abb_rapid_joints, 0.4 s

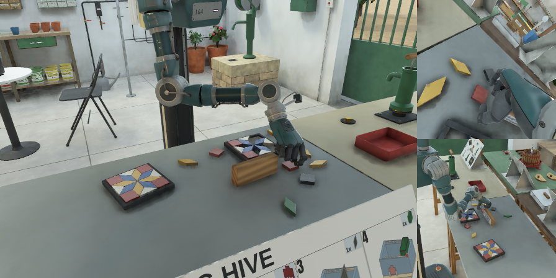R joints 11 4 -35 88 161 72 -127, 513 -16 823, -2 -2 -100, 97 -26 -1, 31, tips 16 15 108, 16 79 108, 6 43 74, -9 40 66, -21 40 60. Torso joints 843. Base. Camera 956 -732 1312, -68 59 -45, 67 75 -3
MoveAbsJ [11.4,4.1,-34.9,87.5,160.6,72.2,-127.4], vmax, fine, tool0;
g_MoveTo 30.6;
Set_thumb [15.7,15.3,107.6];
Set_index [15.9,78.5,108.0];
Set_middle [6.4,43.3,73.9];
Set_ring [-9.4,39.9,66.2];
Set_little [-21.4,39.5,59.8];
Set_torso [842.9];
Set_base [0.0,0.0,0.0];

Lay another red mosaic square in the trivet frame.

MoveAbsJ [11.3,4.1,-34.9,86.7,160.4,71.3,-127.0], vmax, fine, tool0;
Set_thumb [15.5,15.3,108.0];
Set_index [15.8,78.7,108.0];
Set_middle [6.4,43.3,74.0];
Set_little [-21.2,38.6,59.8];
Set_base [0.0,-0.1,0.0];
